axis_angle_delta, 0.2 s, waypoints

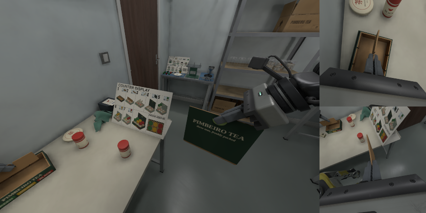R 337 -213 1156, 43 50 -75, 76 -65 0, 2. L 426 582 901, 39 -34 -86, -65 -76 0, 2. Base. Camera 128 -11 1359, 82 -11 -56, -13 -99 0

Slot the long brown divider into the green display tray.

right gripper: 0.0
left position: 0.6 -0.7 -0.1; rotation: 0.03 -0.03 -1.00 0.8; gripper: 0.0
base: 0.0 0.0 0.0
